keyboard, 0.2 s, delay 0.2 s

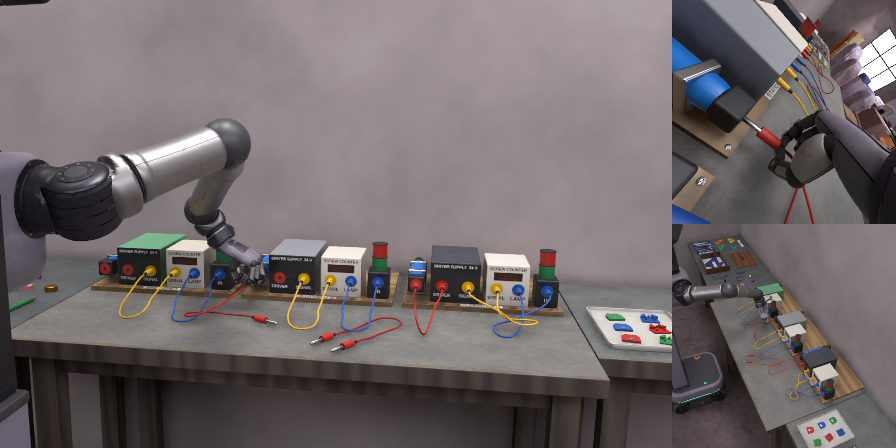R -187 429 1470, 2 99 10, 97 0 -26, 0, tips 15 31 90, 16 43 91, 5 38 53, -9 36 47. Base. Camera 469, 0 19 98, 100 -1 0

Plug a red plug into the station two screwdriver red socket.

> d1 w11 thumb 0 2 -2 index 0 -1 -2
